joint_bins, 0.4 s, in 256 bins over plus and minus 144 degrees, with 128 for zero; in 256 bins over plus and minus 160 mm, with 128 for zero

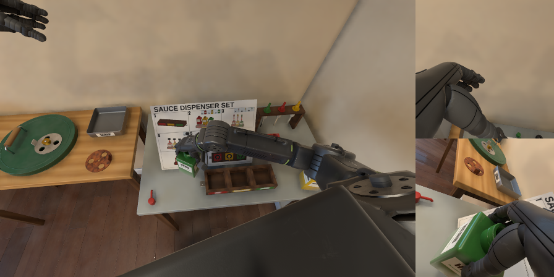R joints 28 39 -55 117 34 -62 17, 429 -64 195, 0 0 -100, 71 71 0, 65, tips 14 1 105, 17 79 106, 3 79 105, -11 79 102, -24 80 90. L joints 75 53 -43 106 82 -65 75, 561 144 611, 7 -81 -58, -99 -11 2, 81, tips 13 10 103, 18 -89 104, 3 -89 105, -11 -90 102, -24 -88 86. Torso joints 929. Base. Head -20 56. Camera 122 -24 767, 52 -19 -83, -34 -94 0

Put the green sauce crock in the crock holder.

135 138 133 128 151 128 111 158 128 128 128 128 128 128 128 128 128 128 128 128 128 128 128 128 128 128 128 128 128 128 255 128 128 128 128 128 128 128 128 128 128 128 128 128 128 128 128 128 128 128 128 128
